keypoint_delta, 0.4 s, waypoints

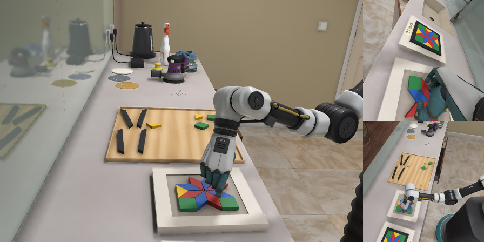R 135 493 759, 6 98 16, -31 17 -93, 31, tips 16 15 108, 16 79 109, 6 43 74, -10 40 66, -21 39 60. Base. Camera 548, 2 38 92, 100 -6 0

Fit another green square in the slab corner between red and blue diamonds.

R489501640529504468487499494t500500500m500500500r500500500l500500500 B500500500
